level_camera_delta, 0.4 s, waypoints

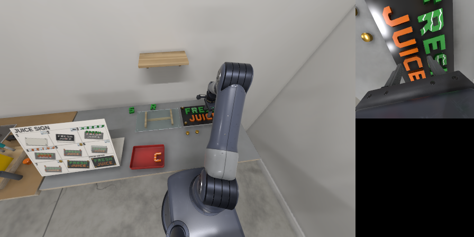R 222 675 587, 0 100 0, -13 0 99, 66. Base. Head -8 52. Camera 749, 0 79 61, 100 0 0

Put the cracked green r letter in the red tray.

R403506554 E500500
